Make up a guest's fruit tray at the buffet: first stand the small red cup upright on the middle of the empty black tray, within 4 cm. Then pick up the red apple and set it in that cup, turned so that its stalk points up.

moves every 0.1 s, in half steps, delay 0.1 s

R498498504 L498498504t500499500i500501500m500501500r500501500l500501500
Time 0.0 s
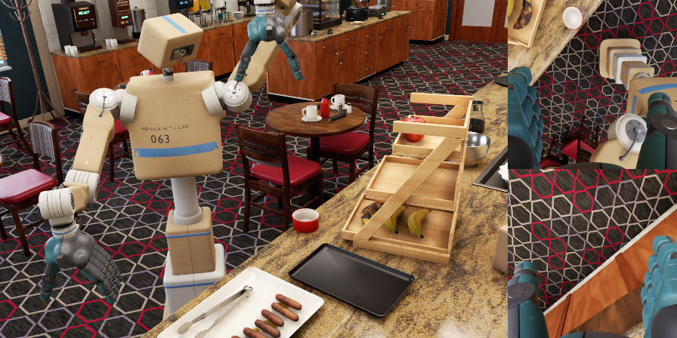C525 R367701513499600500600501507156t500404681i543593684m514593684r486593684l457593684e352660591 L506589631499600500400499493156t500597680i543407683m514407683r486407683l457407683e525551708

Lt500494500i500506500m500506500r500506500l500506500
L498500504t500488500i500512500m500512500r500512500l500512500
R497496502 Lt500488500i500512500m500512500r500512500l500512500
Lt500489500i500511500m500511500r500511500l500511500
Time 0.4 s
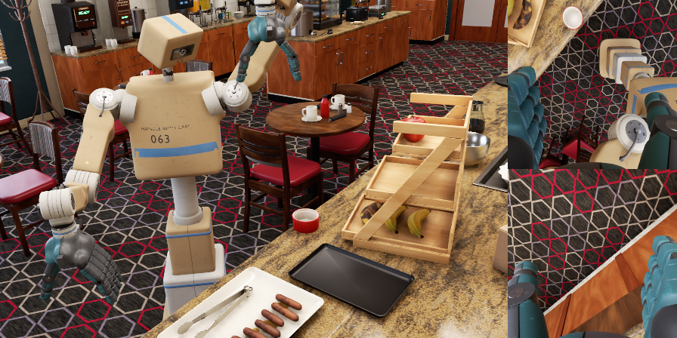C525 R367701513499600500600501507156t500404681i543593684m514593684r486593684l457593684e352660591 L507590631499600500400499493145t500588681i543417684m514417684r486417684l457417684e526552708

Lt500490499i500511500m500511500r500511500l500511500
Lt500490500i500511500m500511500r500511500l500511500
Lt500490500i500511500m500511500r500511500l500511500
Lt500490500i500510500m500510500r500510500l500510500
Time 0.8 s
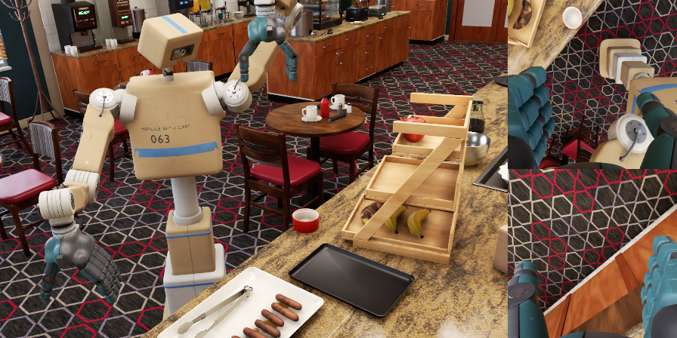C525 R367701513499600500600501507156t500404681i543593684m514593684r486593684l457593684e352660590 L506590631499600500400499493122t500577681i543429684m514429684r486429684l457429684e526552708

L496498505t500491500i500504500m500504500r500504500l500504500
L495496506t500497500i500504500m500504500r500504500l500504500
Lt500497500
L495496506t500500499i500499500m500499500r500499500l500499500
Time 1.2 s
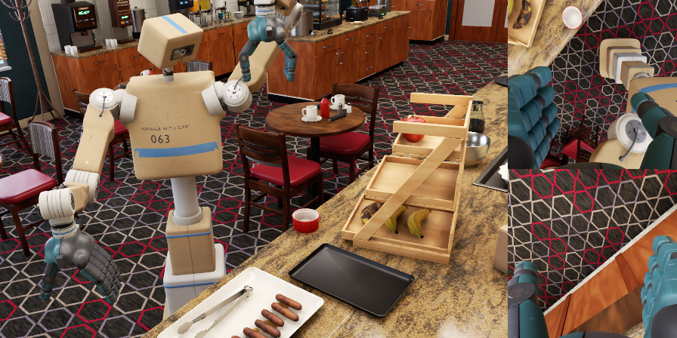C525 R367701513499600500600501507156t500404681i543593684m514593684r486593684l457593684e352660590 L506589631499600500400499493110t500571681i543434684m514434684r486434684l457434684e526552708

Lt500496500i500501500m500501500r500501500l500501500
Lt500501500
Lt500499500i500500499m500500499r500500499l500500499
L500500503
L505504496t500497500i500501500m500501500r500501500l500501500
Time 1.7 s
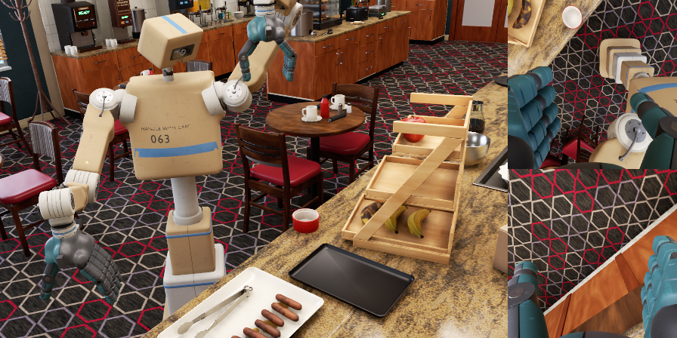C525 R367701513499600500600501507156t500404681i543593684m514593684r486593684l457593684e352660590 L506590631499600500400499493109t500569681i543435683m514435683r486435683l457435683e526552708

L515514489502502499500t500491500i500504500m500504500r500504500l500504500
L522524482t500501499i500501500m500501500r500501500l500501500
L531536475502504496500t500500499
L538546467502506496500t500502500
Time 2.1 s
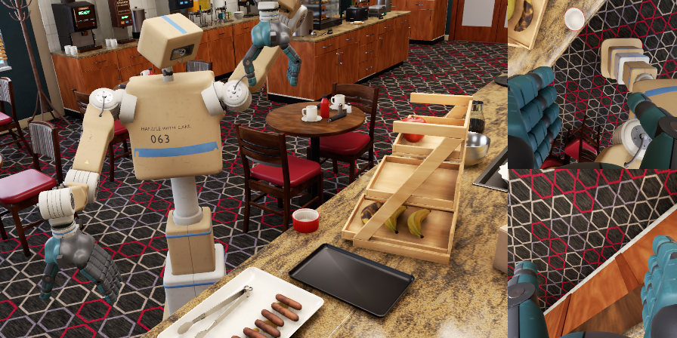C525 R367701513499600500600501507156t500404681i543593684m514593684r486593684l457593684e352660590 L510594628500600502400500494103t500566680i543437683m514437683r486437683l457437683e530553705

L542556462502506496500
L547568459500506497500
L548580458499508496500
L547590456499508496500
